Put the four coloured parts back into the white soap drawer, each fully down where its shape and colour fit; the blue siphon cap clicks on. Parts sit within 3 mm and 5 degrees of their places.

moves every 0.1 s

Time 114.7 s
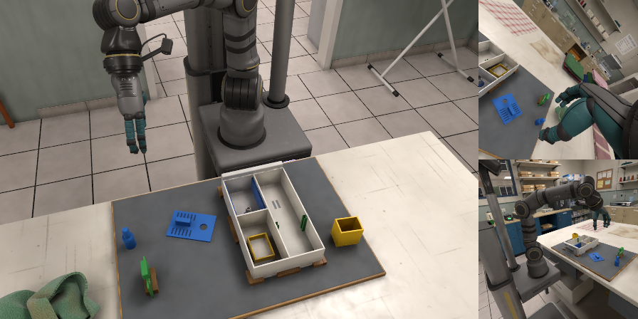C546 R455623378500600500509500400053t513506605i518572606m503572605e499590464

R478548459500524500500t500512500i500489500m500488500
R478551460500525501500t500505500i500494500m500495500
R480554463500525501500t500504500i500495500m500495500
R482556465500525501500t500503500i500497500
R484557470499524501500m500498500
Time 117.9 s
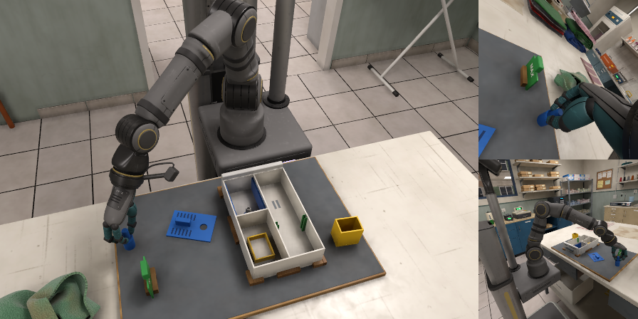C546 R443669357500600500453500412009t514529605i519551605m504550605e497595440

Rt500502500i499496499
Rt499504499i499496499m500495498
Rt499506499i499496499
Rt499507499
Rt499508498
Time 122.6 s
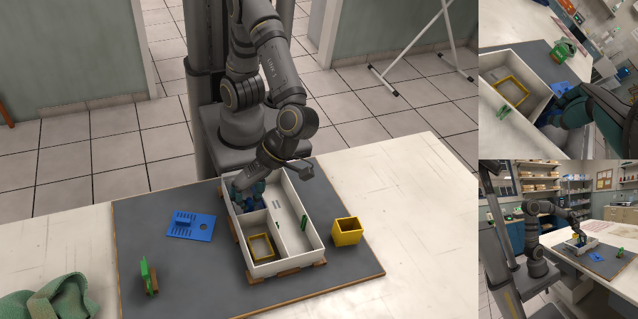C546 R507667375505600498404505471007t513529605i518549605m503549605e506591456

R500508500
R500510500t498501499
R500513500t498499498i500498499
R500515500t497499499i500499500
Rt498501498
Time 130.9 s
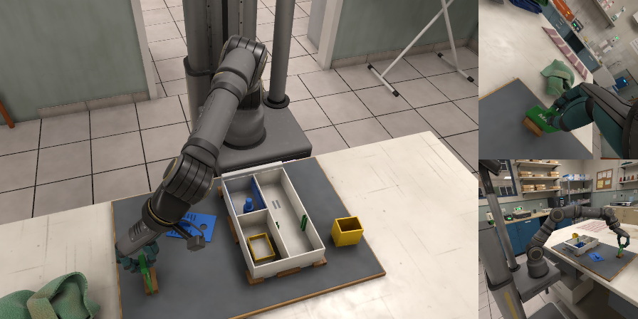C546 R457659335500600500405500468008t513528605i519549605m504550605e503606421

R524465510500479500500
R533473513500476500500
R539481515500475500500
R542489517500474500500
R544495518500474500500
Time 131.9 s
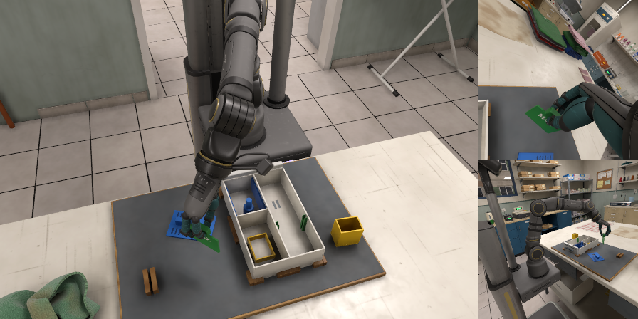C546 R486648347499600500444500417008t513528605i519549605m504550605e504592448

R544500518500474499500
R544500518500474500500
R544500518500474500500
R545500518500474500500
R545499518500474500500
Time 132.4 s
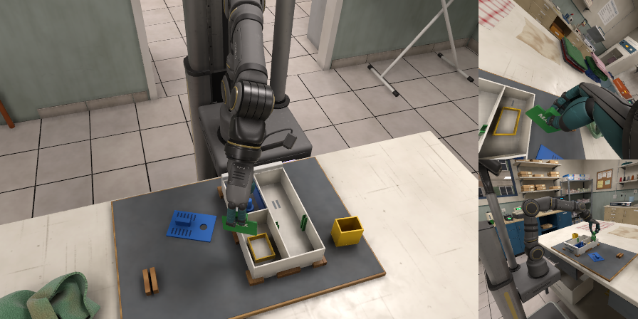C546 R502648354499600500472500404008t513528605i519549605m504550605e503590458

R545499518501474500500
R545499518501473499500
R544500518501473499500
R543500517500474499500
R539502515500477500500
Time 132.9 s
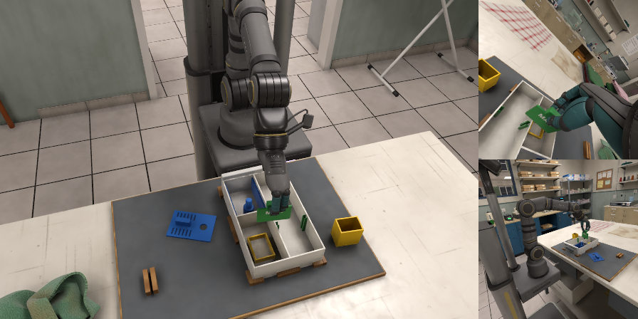C546 R519648361500600500508500400008t513528605i519549605m504550605e502590464

R532503512500481500500
R521504508
R511502504
R505501502500497499500
R501500500
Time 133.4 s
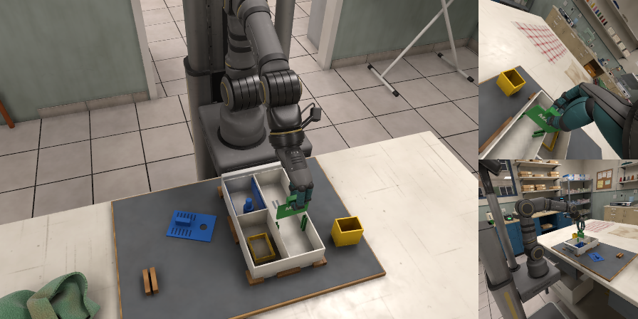C546 R529649365499600500528500404008t513528605i519549605m504550605e502590465

hold
hold
hold
hold
hold
R500501500497502501500
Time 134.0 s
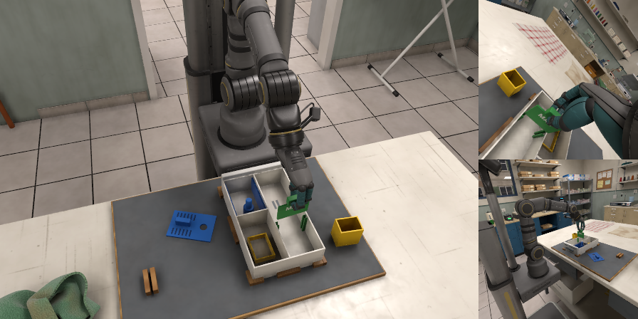C546 R529649365500600500528500404008t513528605i519549605m504550605e502590465

R501503501494504502500
R501504501494504502500
R501504501496503502500
R500506500
R500509500
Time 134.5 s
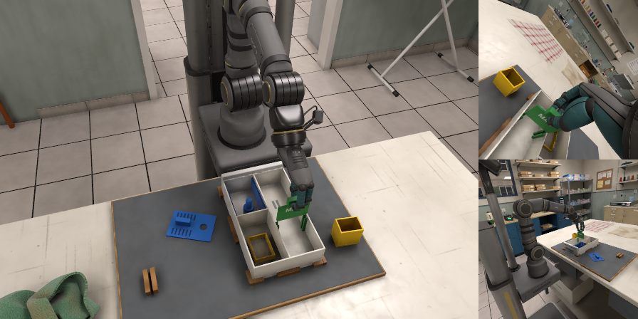C546 R530651365497600494524495403008t513528605i519549605m504550605e501590467

R499512499
R499515499
R499519499
R500522499
R500525500
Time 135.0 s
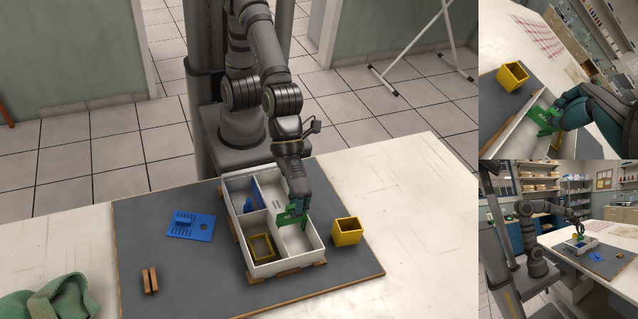C546 R530656365497600494524495403008t513528605i519549605m504550605e502590466

R500525500
R500522500
R499517499
hold
hold
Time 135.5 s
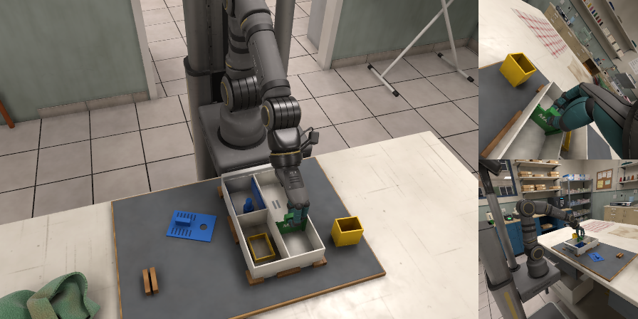C546 R530664365497600494524495403008t513528605i519549605m504550605e503590463

R500502500
R500501500
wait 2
R500500499t500501500i500498500m500498500
Rt501500500i500500501m500499500
Rt500499500i500501500m500501500
Rt500499500i500502500m500502500
R500499500t500498499i500503499m500503499
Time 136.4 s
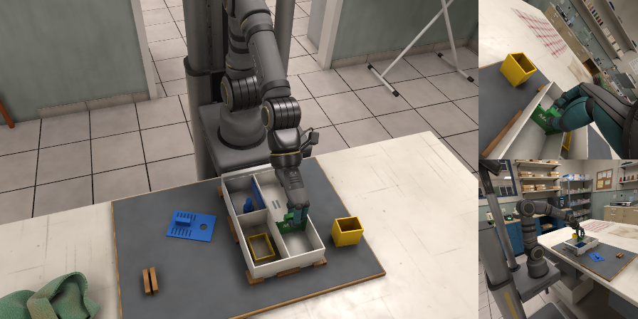C546 R530665365497600494524495403011t513526605i519550606m504551605e503590463

R500497500t500497500i500503500m500503500
R500491500t500492500i500508500m500508500
R500485499500499500500t500488500i499513500m500513501
R504484498500494500500t500485499i499517500m500517500
R509487498500488499500t500483499i499518500m500518500
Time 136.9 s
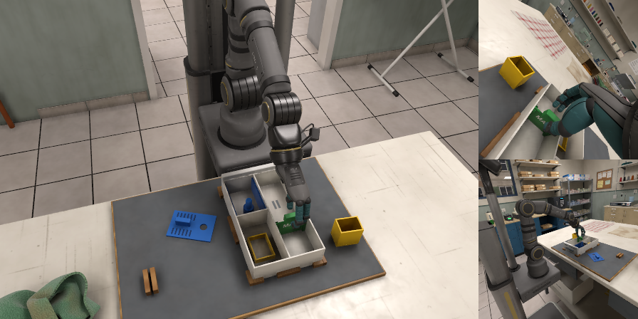C546 R530661365497600494526495403036t512515605i518563606m504564606e502590464

R513492498501482499500t500484500i500517500m500516500
R516496498501477499500
R517498497501474500500
R518500497501473500500
R518500497501473500500
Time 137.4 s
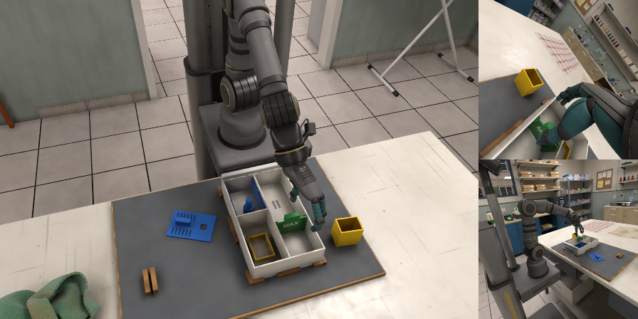C546 R536659365499600495552496415068t512499605i518580606m504580606e503590461

R518500497501473500500
R517499497501472500500
R517500497501472500500
R517500497501473500500
R518500497501473499500
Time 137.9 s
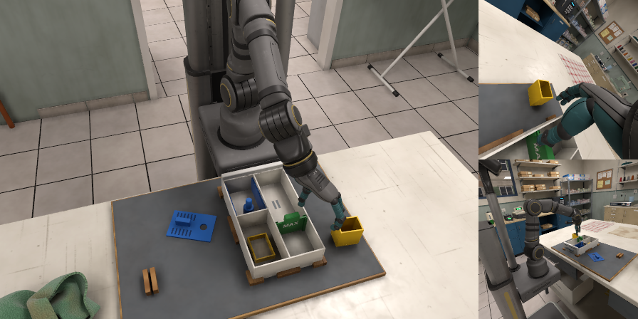C546 R543659364500600497579498439069t512499605i518580606m504580606e506591453

R518500497501473500500
R518500498501473500500
R517500498501473500500
R517500498501473500500
R518500497501473500500
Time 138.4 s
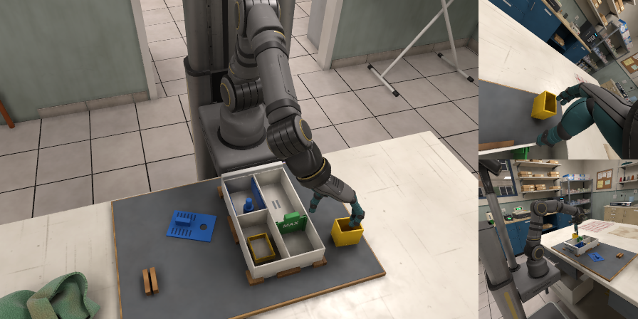C546 R550659363501600498596499470069t512499605i518580606m504580606e511594444

R518500497501473501500
R517500497501473501500
R517500498501474501500
R517502498501476500500
R515503498501480500500
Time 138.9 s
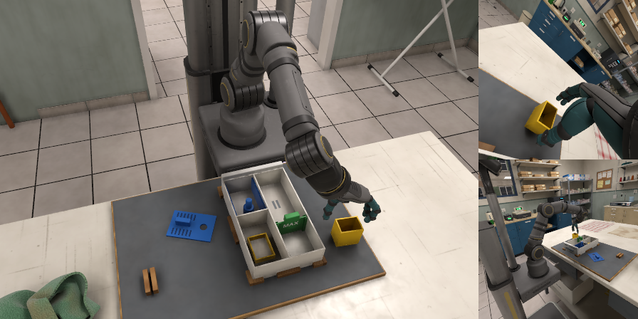C546 R557659362500600500600500505069t512499605i518580606m504580606e515599433

R510503499
R505502499500493500500
hold
hold
hold
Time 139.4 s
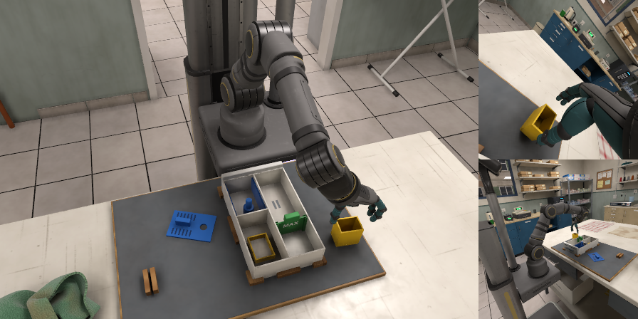C546 R559660362500600500599500517069t512499605i518580606m504580606e516601430

R500504500t500501500i500498500m500498500
R499508500t500503500i500496500m500496500
R499514501
R499518501t500501500i499500500m500500499
R499518501t500503500i500498500m500499500
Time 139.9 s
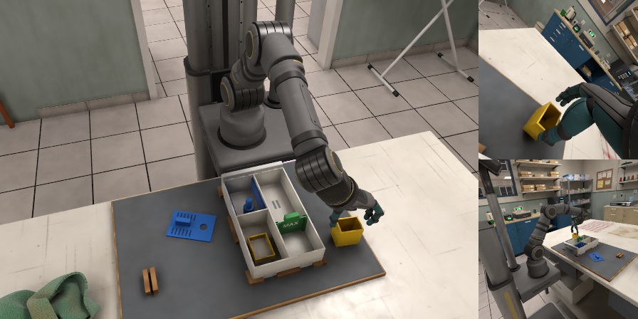C546 R559665363500600500599500517063t513501605i518577606m504577605e516602429

R499515500t500500499i500499500
R499510500t500501500
Rt500506500i500496500m500497500
Rt500501500i500500499m500500499
Rt500499500i500501500m500501500
Rm500501500
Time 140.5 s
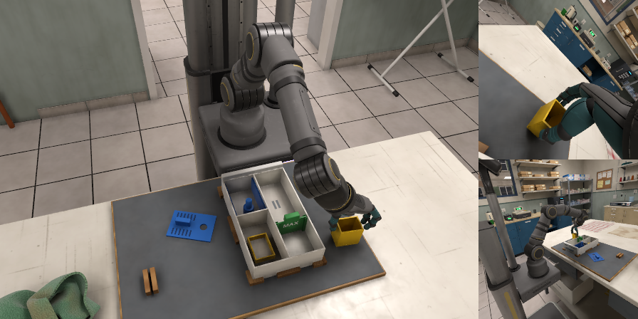C546 R559668363500600500599500517057t513505605i518574605m504575605e517602429

hold
Rt501505500i500495500m500494500
Rt501507500i500493500
Rt501507500i500493500m500495500
Ri500493500m500495500
Rt501503500i500494500m500495500
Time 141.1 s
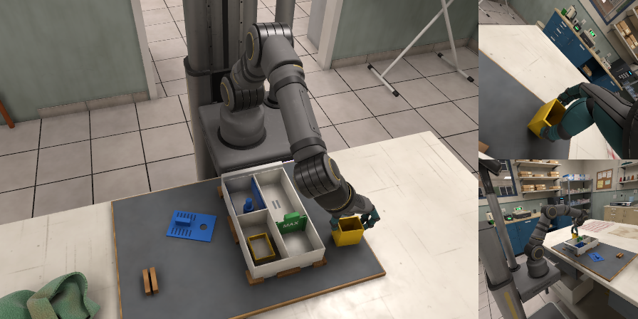C546 R559668363500600500599500517049t513509605i518570606m504570605e517602429

Rt501504499i500493499m500495500
Ri500493499m499495500
Rm499495500
Ri500494500
Rm500497500
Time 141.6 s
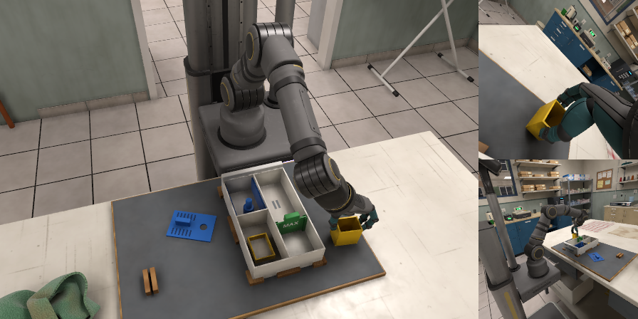C546 R559668363500600500599500517046t514506604i518565605m503565606e517602429

Rt500507500m500498500
hold
hold
R499490499500502500500
R499480499500505500500
R497469499500511500500
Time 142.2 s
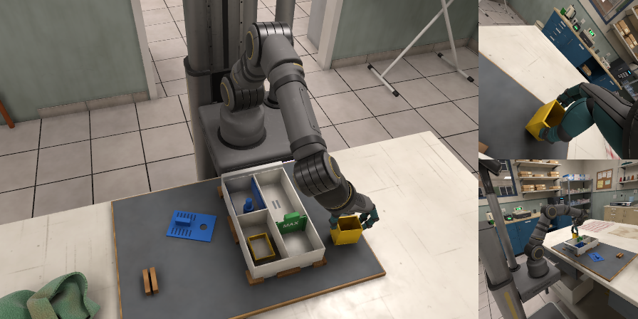C546 R559666362500600500599500516046t514506604i518565606m503565606e516602429

R494462499500518500500
R489459498500523500500
R483459497499526500500
R476463496500527500500
R471467495499527500500
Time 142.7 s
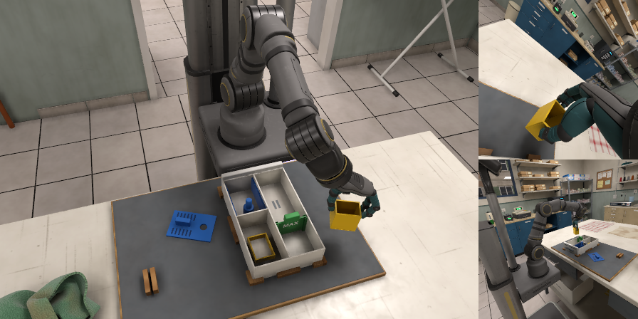C546 R556653362500600500600500491046t514506604i518565606m503565606e513596438

R465474493500527499500
R461479493499527500500
R458486492500527500500
R457491492500527500500
R456497491500527500500
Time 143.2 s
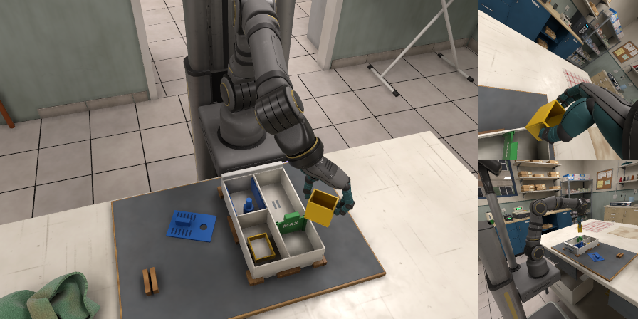C546 R540644359500600499588500453046t514506604i518565606m503565606e508593447

R456501491499527500500
R456505492499527500500
R457509492499527501500
R459515493500527501500
R462521493500527501500
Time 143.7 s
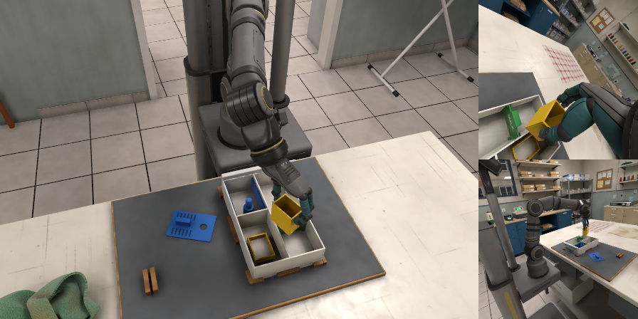C546 R524646356499600499566500425046t514506604i518565606m503565606e505591452

R468528494500527500500
R475533495499527500500
R483535496499524500500
R490533498499519501500
R495523499500513501500
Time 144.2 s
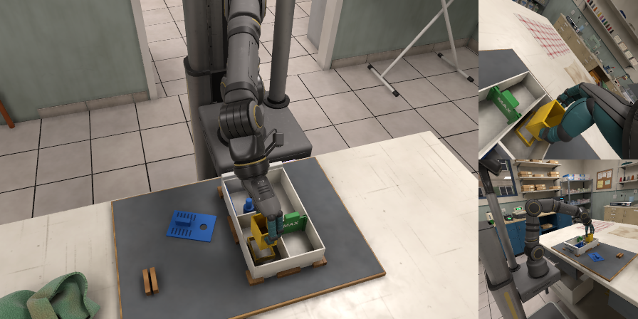C546 R514658354499600499537499407046t514506604i518565606m503565606e504591453

hold
R499505500500503500500
hold
hold
hold
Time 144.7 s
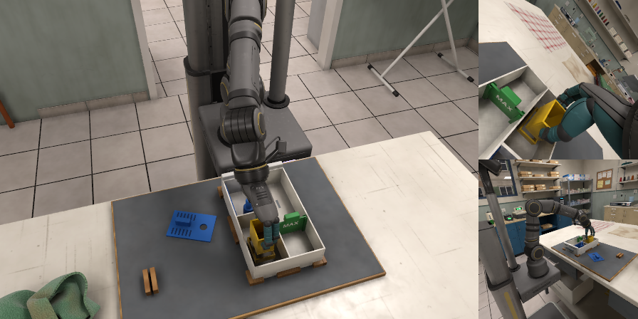C546 R514661354498600499531499405046t514506604i518565606m503565606e504591453

R500502499499500501500
R500505499
R500508500
R500509500
R500510500
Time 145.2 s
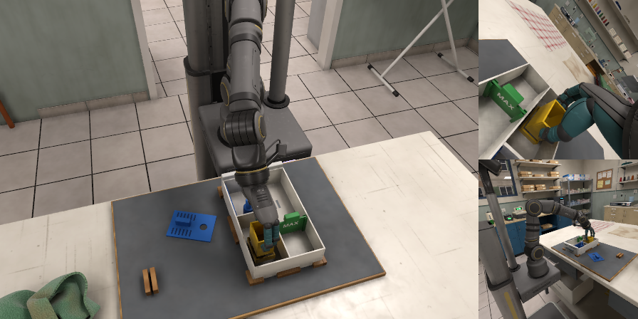C546 R514663354498600498531499405046t514506604i518565606m503565606e504591453

R500510499
R500511499
R500511499
hold
R499504500
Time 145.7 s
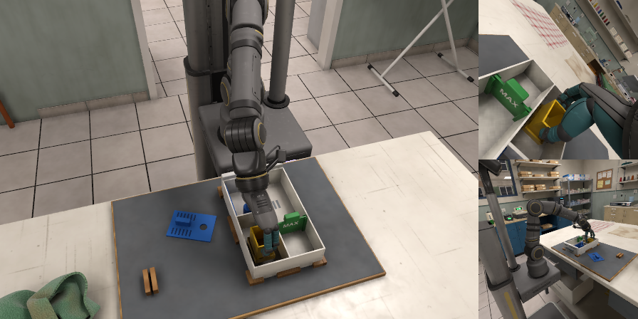C546 R514667354498600498531499405046t514506604i518565606m503565606e505591452

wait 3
R500500499t500505500i500498500
Rt500502500i500499500m500499500
Rt500499500i500501500m500501500
Rt500499500i500501500m500502500
R500499500t500498500i500502500m500503500
R500497500t500498500i500503500m500503500
R500490500t500495500i500507500m500507500
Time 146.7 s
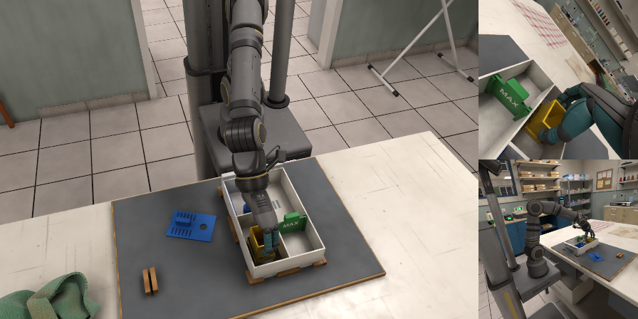C546 R514667354498600498531499405052t514504604i518568606m503569606e505591452

R497482500t500497500i500507499m500507499
R488474503500503500500t499500500
R476472508500507500500t499502500m501502499
R460477514501511499500
R448486519501514499500
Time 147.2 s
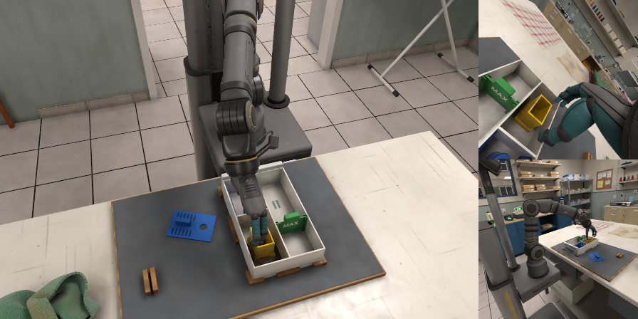C546 R506658357498600498524498403059t513503604i518575605m504575605e503591457

R440494522501516499500t500501500
R437498524501517499500
R436501524501517499500
R437505524501517499500
R442516521501517499500
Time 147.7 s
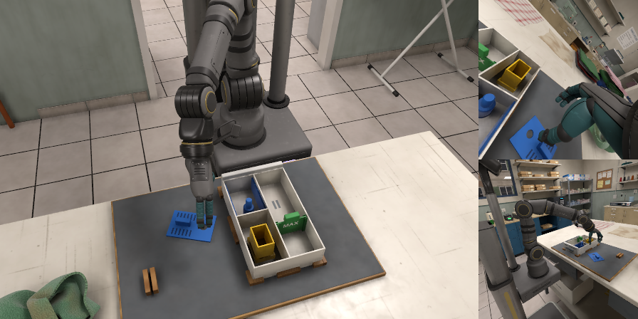C546 R482658366499600499502499400059t513503604i518575605m504575605e499590464

R450526518501517500500
R465532513501515500500
R479530508501512500500
R490521503500508500500
hold
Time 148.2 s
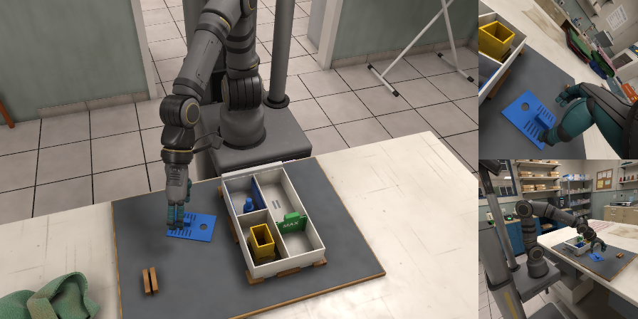C546 R471668370500600500485500401059t513503604i518575605m504575605e499590463

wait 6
R501500499
hold
hold
R500500499
hold
hold
R500504500t500507500i500493500m500494500
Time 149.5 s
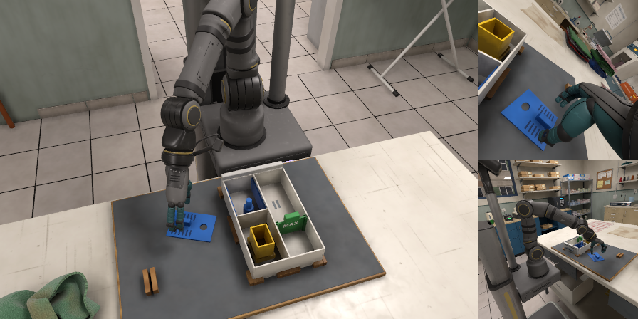C546 R471669370500600500484500401059t513503604i518575605m504575605e499590463

R499509500t500513500i500487500m500489500
R499514500t500513500i500486500m500488500
R499517500t500512500i500488500m500488500
R500518500t500508500i500496500m500495500
R500516500t500502500i500497500m500495500
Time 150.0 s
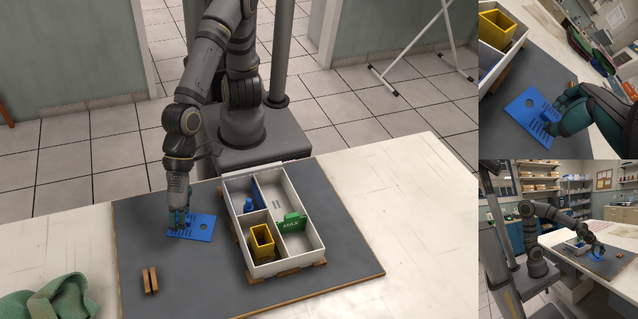C546 R471673370500600500484500401027t513519604i518558605m504560605e499590460

Rt500502500m500497500
Rm500499500
Rt500506499i499496499m500498499
Rt499500500i500501500m499500500
Rt500504500i500498500m500498500
Rt500499501i500501501m500500501
